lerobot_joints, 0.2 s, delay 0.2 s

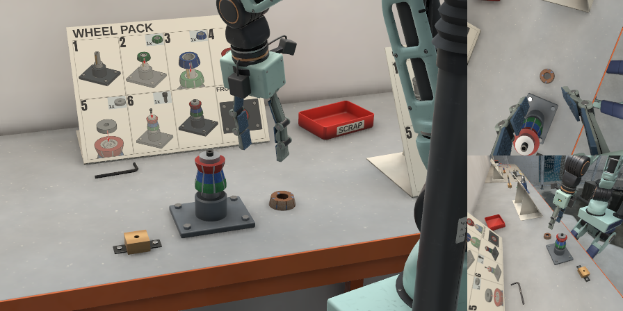R joints -37 14 -26 108 -7 57 82, 472 52 145, 9 -19 -98, -91 -41 -1, 72. Torso joints 306. Camera -646 710 734, 80 -43 -43, -47 -88 -1
{"j1.pos": -37.1, "j2.pos": 13.5, "j3.pos": -26.2, "j4.pos": 107.9, "j5.pos": -7.2, "j6.pos": 57.2, "j7.pos": 81.6, "grip.pos": 52, "t1.pos": 306.0}

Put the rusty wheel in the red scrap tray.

{"j1.pos": -32.9, "j2.pos": 6.4, "j3.pos": -24.1, "j4.pos": 123.3, "j5.pos": -15.3, "j6.pos": 37.9, "j7.pos": 52.1, "grip.pos": 52, "t1.pos": 305.9}
